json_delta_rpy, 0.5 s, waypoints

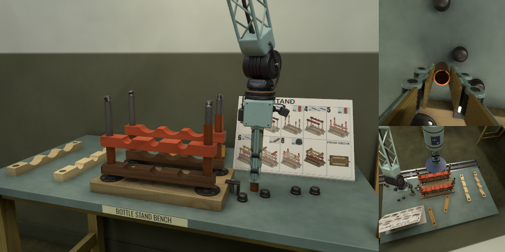R 796 -397 59, 0 0 -100, -100 0 0, 28. Base. Camera -90 -447 412, 93 28 -23, 29 -96 0

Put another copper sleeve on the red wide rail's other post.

{"arm": {"position": {"x": 1.7, "y": 30.0, "z": 192.3}, "rotation": {"roll": 0.0, "pitch": 0.2, "yaw": 0.0}, "grip": 0.10}, "base": {"forward": 0.0, "left": 0.1, "turn_left": 0.0}}
